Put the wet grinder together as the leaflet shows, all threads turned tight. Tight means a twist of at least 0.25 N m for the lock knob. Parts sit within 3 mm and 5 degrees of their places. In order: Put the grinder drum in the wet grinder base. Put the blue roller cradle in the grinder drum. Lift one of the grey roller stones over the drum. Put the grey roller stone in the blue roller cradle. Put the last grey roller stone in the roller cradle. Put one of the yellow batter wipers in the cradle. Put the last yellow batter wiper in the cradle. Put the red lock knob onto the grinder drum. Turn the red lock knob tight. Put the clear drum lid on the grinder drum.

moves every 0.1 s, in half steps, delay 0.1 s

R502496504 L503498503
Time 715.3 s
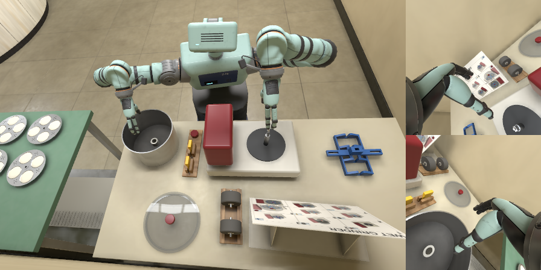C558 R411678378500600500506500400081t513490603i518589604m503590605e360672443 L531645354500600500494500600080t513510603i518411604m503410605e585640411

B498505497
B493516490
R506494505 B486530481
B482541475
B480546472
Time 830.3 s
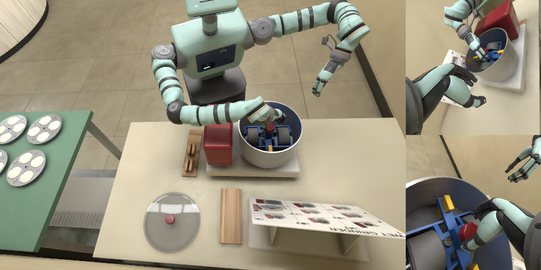C558 R539695380500600499590500544054t512505604i518572605m504571605e448666378 L589671398504600496567500574037t513486604i518436605m503436606e620648484

R460498440t502502500
R500500425
R543500428t499499500m498491500
R560500460i497492501m497485500
R560500516i498491501m499494500
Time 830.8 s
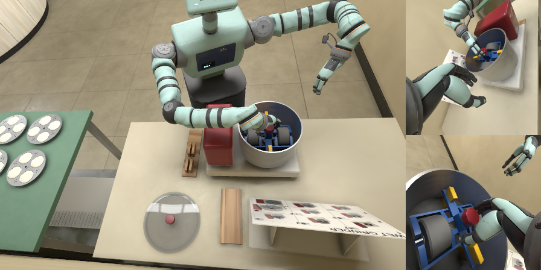C558 R542695366500600501590500545055t513507605i518576605m504574605e457665380 L590671398504600496567500575037t513486604i518436605m503436606e620649483

R536494562i500498500m499499500
R494492585m500502500
R452494569
R427494537t512510502
R434496487t507509500
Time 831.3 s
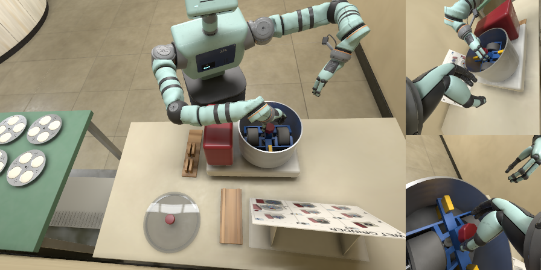C558 R541695380500600500590500544057t510503604i518572605m503572605e448666378 L589671398504600496567500574037t513486604i518436605m503436606e620648484

R460498440t502503500
R501500423t499500500
R543500428m498491499
R560500460i497492501m498485500
R559500518i498491501m499494500
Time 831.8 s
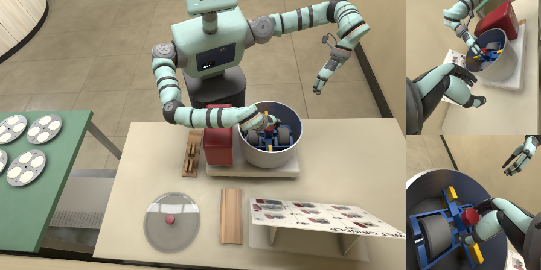C558 R543695366500600501590500544054t513507605i518574605m504572605e458665380 L590671398504600496567500575037t513486604i518436605m503436606e620649483

R535494560i499498500m499499500e520492507
R494492585m499502500
R453494571i500501500
R429494538t512510502m500501500
R434496487t508508501
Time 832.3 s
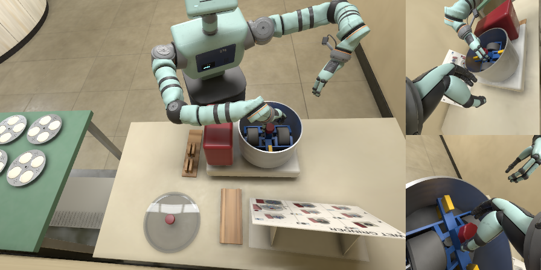C558 R541695380500600500590500544056t510503604i517572605m503572605e448665378 L589671398504600496567500574037t513486604i518436605m503436606e620648484

R460498440t502502500
R500500422
R543500428m498492500
R543500464m498485500
R513498528t499500500i498491500m499494500
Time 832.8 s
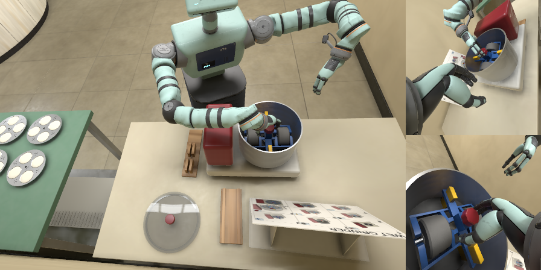C558 R542695366500600501590500544054t513507605i518574605m504573605e455665380 L590671398504600496567500575037t513486604i518436605m503436606e620649483

R490496553i500498500m499499500
R491494535
R498494511
Rm500501500
hold
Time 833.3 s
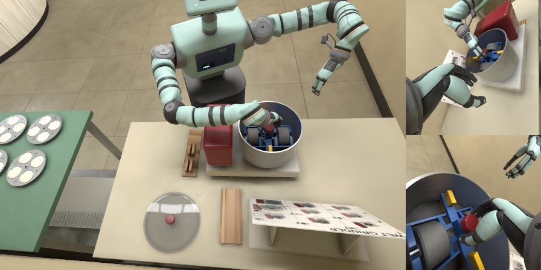C558 R541695373500600500590500544052t513507605i518572605m503571605e452665379 L589671398504600496567500574037t513486604i518436605m503436606e620648484

hold
R528496496
R552496496
R523496531
R480496565
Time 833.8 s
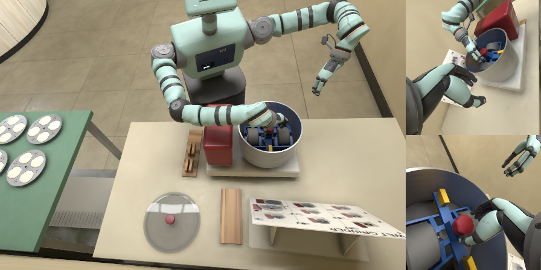C558 R548695372499600500590500544059t510500604i518572605m503572605e458664381 L589671398504600496567500574037t513486604i518436605m503436606e620648483

R441496552t507509501e432504480
R426494517t511513501
R444496464t504505500
R476498428t501501500
R523502426t499499500
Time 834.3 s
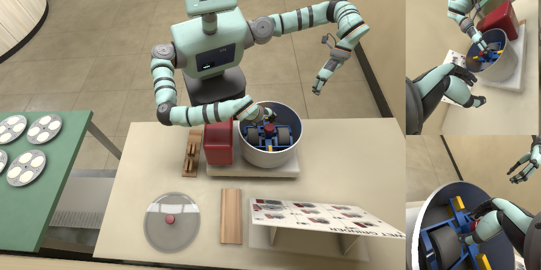C558 R535694375501600500590499544055t514508604i518572605m505580606e446665377 L589671399504600496567500575037t513486604i518436605m503436606e620648484

R550502440m498486500
R529500494t499499500i497489501m499489499
R500496548i498495500m500497500
R488494546i499499500m500501500
R493494523
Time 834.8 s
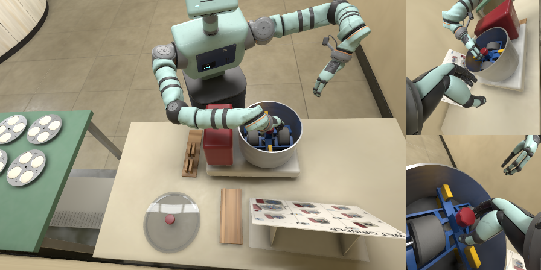C558 R541695372500600500590500544051t513507604i518571605m504570605e452665378 L589671397504600496567500574037t513486604i518436605m503436606e620648483

hold
hold
hold
hold
Rt500505500i500495500m500495500
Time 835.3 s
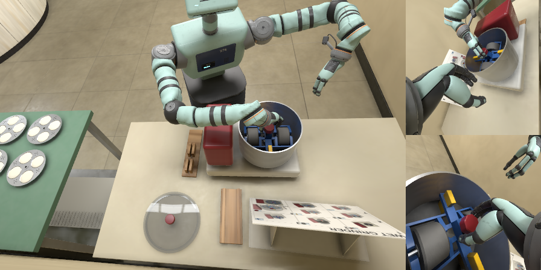C558 R541695373500600500590500544052t513507604i517571605m504572605e452665378 L589671398504600496567500574037t513486604i518436605m503436606e620648483

hold
Rt500505500m500495500
Rt500504500i500495500m500495500
Rt500504500i501495500m500495500
Rt500504500i501495500m500495500
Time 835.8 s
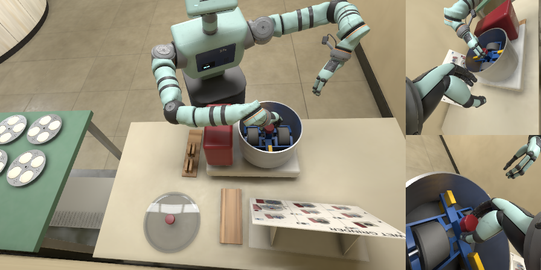C558 R541695373500600500590500544039t513513604i517565605m504565605e452665379 L589671398504600496567500574037t513486604i518436605m503436606e620648483

Rt500504500i501500500m500501500
Rt500504500i500501500m500501500
Rt500509499i499492499m500496499
Rt501519496i499484497m500490498
Rt502527491i499478494m500487496
Rt502524493i499481495m500489497
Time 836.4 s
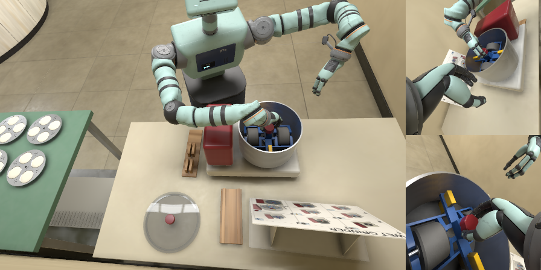C558 R541695373500600500590500544033t513517604i518563605m503563605e452665379 L589671398504600496567500574037t513486604i518436605m503436606e620648483

Rt502518495i499486497m500493498
hold
Rt502520495m501492498
Rt502523494i499483496m501491498
Rt502526492i499481495m501490497
R497496500500508500500t502524493i499482495m500491497
R497496500500520500500t502527491i499480494m500490497
R496496502499528499500
R497496500499532499500m501490497
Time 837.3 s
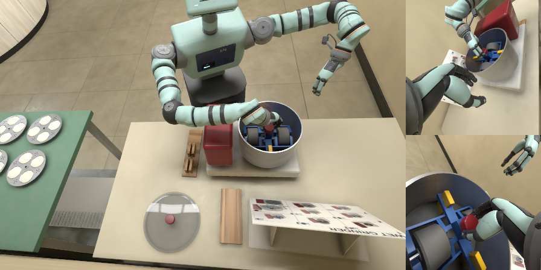C558 R541695373500600500595500532033t512517604i518562605m503563605e450664378 L589671398504600496567500574037t513486604i518436605m503436606e620648483

R497496500500540500500
R497496500500552500500
R497496500500562500500
R497496500500564500500
R497496500499550499500
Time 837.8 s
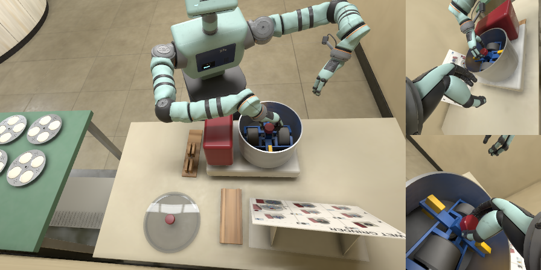C558 R542695373500600500598500482033t513517604i518562605m503563605e445657377 L589671398504600496567500574037t513486604i518436605m503436606e620648483

R497496500499524499500
Rt502524493i499483496m500491498
Rt502526492i499482495m500491497
Rt503527491i499481494m500490497
Rm501490497
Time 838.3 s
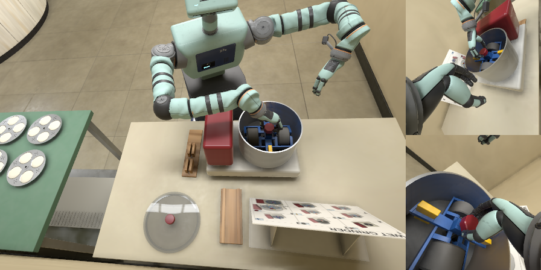C558 R542695373500600500596500472033t513517604i518562605m503563605e445655377 L589671398504600496567500574037t513486604i518436605m503436606e620648483

hold
hold
R497496500500514500500
R497496500500530500500
R497494500500536500500e512470505
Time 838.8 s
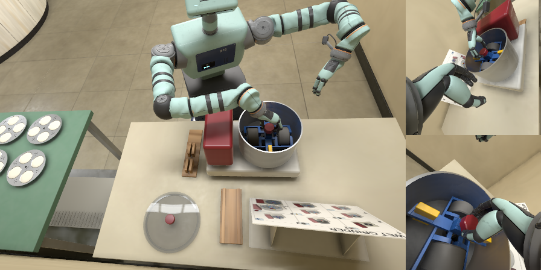C558 R542695373500600500592500461033t513517604i518562605m503563605e446653377 L589671398504600496567500574037t513486604i518436605m503436606e620648483

R497494500499534499500
R497496500499522499500t501524493i500483496m500491498
Rt500522494i500485496m500493498
Rt501525493i499483496m500492498
Rt501527491i498481495m501490497
hold
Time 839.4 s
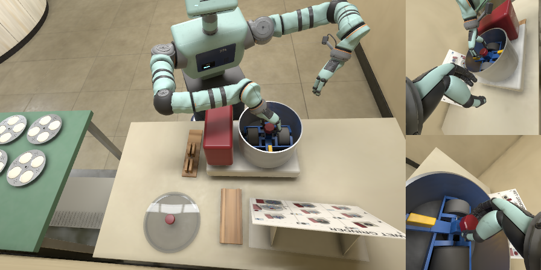C558 R542695373500600500584500446033t513517604i518562605m504563605e447649378 L589671398504600496567500574037t513486604i518436605m503436606e620648483

hold
R497496500500514500500
R497496500500530500500
R497496500500536500500
R496496499500534500500t502524493i499483496m500492498
R496496499500520500500t501519495i499487497m500494498
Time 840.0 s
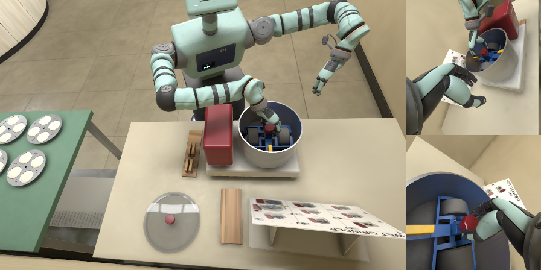C558 R542695373500600500568500426033t513516604i518562605m504563605e451645380 L589671398504600496567500575037t513486604i518436605m503436606e620648483

Rt501521495i499486497m500493498
Rt501524494i499484496m500492498
Rt502527492i499482495m500491497
Rt502528491i499481495
hold
hold
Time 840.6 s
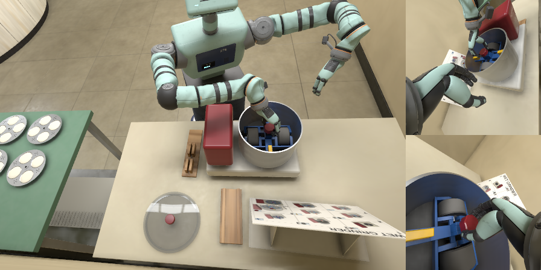C558 R542695373500600500567500426033t513517604i518562605m503562605e451645380 L589671398504600496567500574037t513486604i518436605m503436606e620649483

R496496502
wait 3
R496496502500454500500t501517496i499488498m501494499
R496496502500406500500t500503500i500498500m500499500
R494496500500390500500t500499500i500501500m500501500
R494498500500390500500t499498500i500501500m500501500
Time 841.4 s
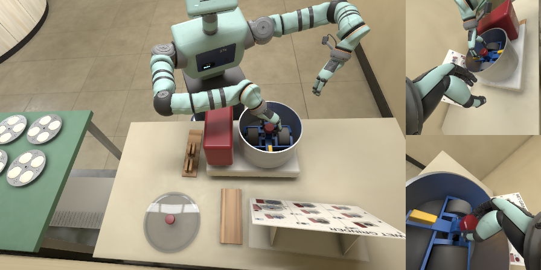C558 R541695373499600500598501482037t514515605i518565606m503564605e445654377 L589671398504600496567500574037t513486604i518436605m503436606e620648483

R496498502501390499500t499498500i500501500m500502500
R501498501501396499500t499497500i500501500m500502500
R528496496500432497500t500493500i500505500m500507500
R551496497500472497500t500491500i500507500m500507500
R523496531
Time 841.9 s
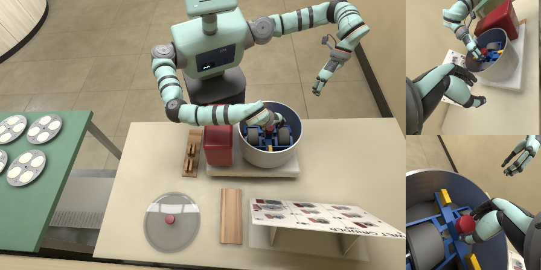C558 R547695372500600500590500544056t513502604i518570606m503570605e458663380 L589671398505600496567500574037t513486604i518436605m503436606e620648483

R480498565t499503500
R442496553t506508501i500500499
R427496516t507512501m501500500
R443496462t502505500
R475498426
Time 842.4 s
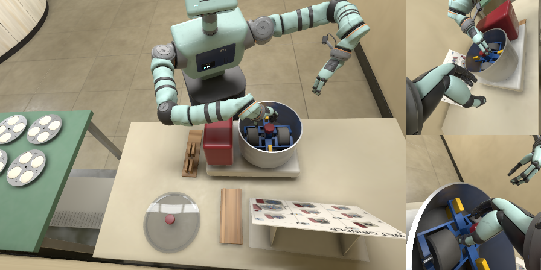C558 R535695375501600500590499544056t513507604i518572605m506579606e445664377 L589671399504600496567500575037t513486604i518436605m503436606e620648484

R523500426
R550500440m497486499
R531500493499504501500i497489501m498487499
R500498548i498494501m499497500
R489494549i499499500m499501500
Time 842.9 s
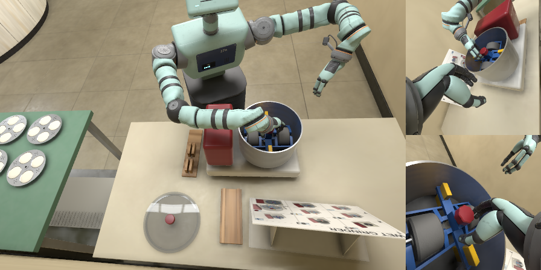C558 R542696371500600500590500544051t513507604i518571605m504570605e453664379 L589671397504600496567500574037t513486604i518436605m503436606e620649483

Ri500501500
hold
hold
hold
hold
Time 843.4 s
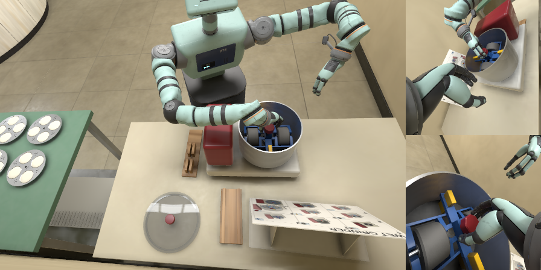C558 R541695373500600500590500544052t513507604i518572605m503572605e452664378 L589671398504600496567500575037t513486604i518436605m503436606e620648483

Rt500506500i500495500m500495500
R497494503
Ri500495500
Rt500504500i500495500m500495500
Rt500504500i500495500m500495500
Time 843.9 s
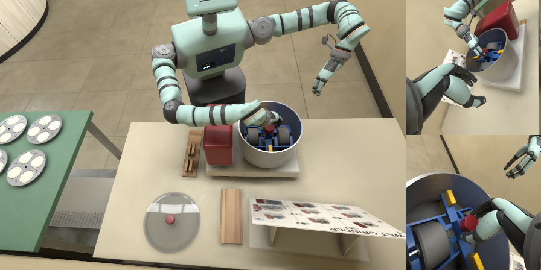C558 R541695373500600500590500544041t513513604i518566605m503566605e452664378 L589671398504600496567500574037t513486604i518436605m503436606e620648483

Ri500495500
Rt500504500i500501500m500501500
Ri500497500m500499500
Rt501515497i499490498m501495499
Rt502525493i499482496m501490498
Rt502527491i499480495m501489497
Rt502528491i499479495m500488497
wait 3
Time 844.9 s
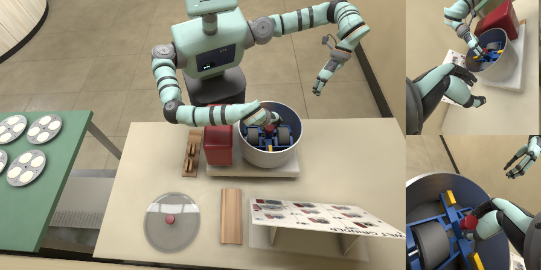C558 R541695373500600500590500544033t513517604i518562605m503563605e452664378 L589671398504600496567500574037t513486604i518436605m503436606e620648483

R497496500500514500500
R497496500500526500500
R497498500499530499500
R497498500499534499500e481484497
R497496500500546500500
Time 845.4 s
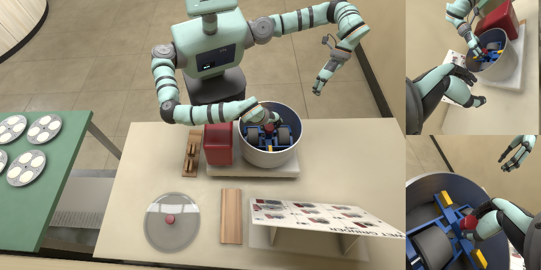C558 R541695373500600499598500518033t513517604i518562606m503563605e448662377 L589671398504600496567500574037t513486604i518436605m503436606e620648483

R497496500500558500500
R499498501501564499500
R497498500501560499500
R497496500499536499500
hold
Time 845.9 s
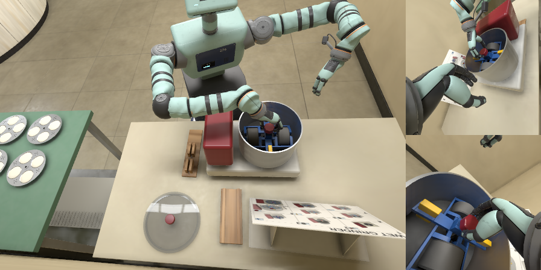C558 R542695373500600500596500473033t513517604i518562606m503562605e445653377 L589671398504600496567500574037t513486604i518436605m503436606e620648483

hold
R497496500500500500500
hold
hold
R497496500500514500500
R497498500500530500500
